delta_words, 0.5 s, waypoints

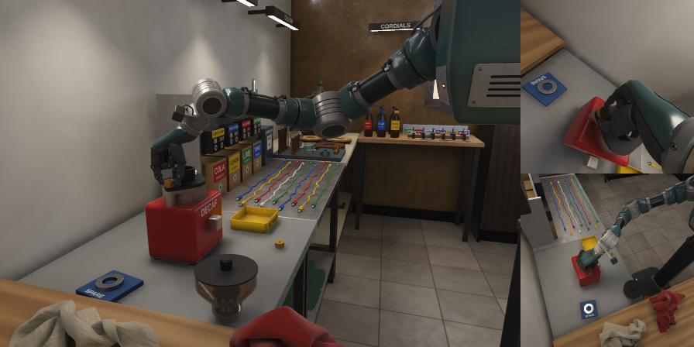R -221 233 867, -1 100 0, -95 -1 32, 16, tips 16 26 125, 16 68 126, 6 44 68, -10 41 62, -22 40 55. Base. Camera 1167, 0 25 97, 100 1 0

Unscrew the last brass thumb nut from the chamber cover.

R right 6 near 9 close 1t499500500i499499500m500501504r500500503l500500503 B500500500
